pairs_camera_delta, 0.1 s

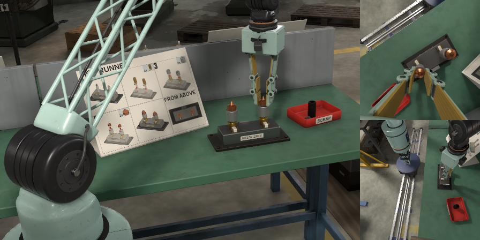R 280 -76 1778, 7 90 42, -88 -15 46, 28. Camera 1691, -7 -91 -42

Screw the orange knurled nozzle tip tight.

position x=+0 y=+0 z=-1 rotation rx=+1.4 ry=+18.9 rz=+8.7 grip=-9
